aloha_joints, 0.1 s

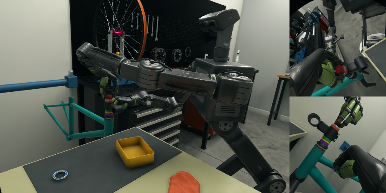R joints 13 31 -28 117 -164 29 -160, 526 -93 17, 62 36 -69, 61 33 72, 0, tips 14 42 123, 21 51 126, 4 50 125, -12 51 122, -28 53 109. L joints 95 -1 -78 32 120 -107 -94, 527 -4 146, 1 0 -100, 72 70 0, 33, tips 15 -23 124, 24 -71 125, 6 -70 125, -10 -40 66, -21 -39 60. Torso joints 349. Base. Camera 414 896 414, -6 -96 -28, -100 4 6
[1.665, -0.010, -1.355, 0.558, 2.091, -1.860, -1.647, 0.34, 0.015, -0.023, 0.124, 0.024, -0.071, 0.125, 0.006, -0.070, 0.125, -0.010, -0.040, 0.066, -0.021, -0.039, 0.060, 0.233, 0.547, -0.480, 2.044, -2.860, 0.510, -2.800, 0.00, 0.014, 0.042, 0.123, 0.021, 0.051, 0.126, 0.004, 0.050, 0.125, -0.012, 0.051, 0.122, -0.028, 0.053, 0.109, 0.349, 0.000, 0.000, 0.000]

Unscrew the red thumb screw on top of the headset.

[1.666, -0.009, -1.355, 0.558, 2.090, -1.859, -1.646, 0.21, 0.015, -0.032, 0.125, 0.024, -0.066, 0.125, 0.006, -0.065, 0.125, -0.010, -0.040, 0.066, -0.021, -0.039, 0.060, 0.233, 0.547, -0.480, 2.044, -2.860, 0.510, -2.800, 0.00, 0.015, 0.044, 0.123, 0.022, 0.048, 0.125, 0.004, 0.049, 0.125, -0.012, 0.051, 0.122, -0.028, 0.054, 0.109, 0.349, 0.000, 0.000, 0.000]
